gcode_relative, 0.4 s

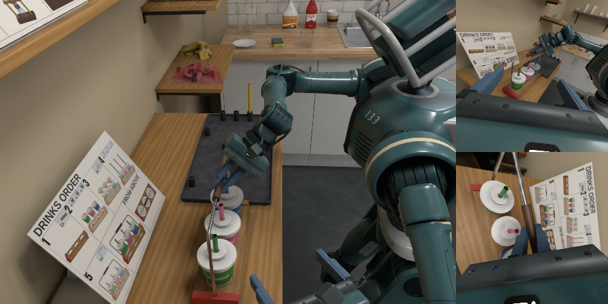R 465 193 252, 60 39 -70, 74 6 67, 17. L 279 477 329, 55 -82 -16, -83 -56 0, 110. Base. Camera 274 867 827, 20 -80 -57, -98 -20 -5

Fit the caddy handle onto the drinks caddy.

T1 G91 G1 X0.0 Y0.1 Z-10.1 A0.0 B0.0 C0.0 S0.0
